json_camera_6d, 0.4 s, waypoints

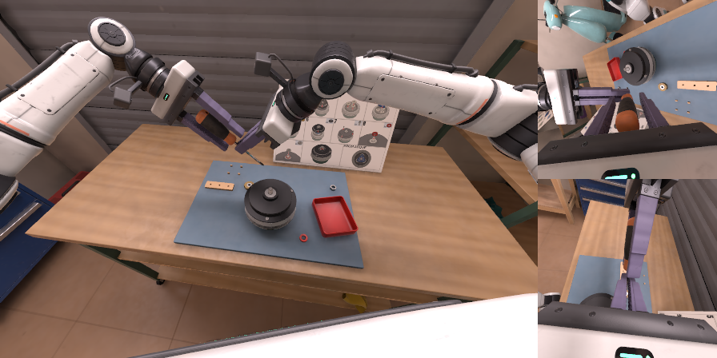R -68 -83 454, -63 31 72, 24 -80 55, 5. L -94 -100 443, 70 53 47, -70 39 59, 56. Base. Head -8 49. Camera 509, 0 -66 -75
{"right": {"position": [-0.068, -0.083, 0.454], "rotation": [-0.741, -0.518, -0.428, 0.239, -0.799, 0.552], "gripper": 0.005}, "left": {"position": [-0.094, -0.100, 0.443], "rotation": [-0.131, 0.750, -0.649, -0.702, 0.392, 0.595], "gripper": 0.056}, "base": [0.000, 0.000, 0.000], "head": [-0.143, 0.855]}

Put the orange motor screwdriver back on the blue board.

{"right": {"position": [-0.067, -0.085, 0.470], "rotation": [-0.774, -0.492, -0.399, 0.233, -0.807, 0.542], "gripper": 0.000}, "left": {"position": [-0.174, -0.160, 0.390], "rotation": [-0.130, 0.754, -0.644, -0.719, 0.375, 0.584], "gripper": 0.056}, "base": [0.000, 0.000, 0.000], "head": [-0.143, 0.855]}
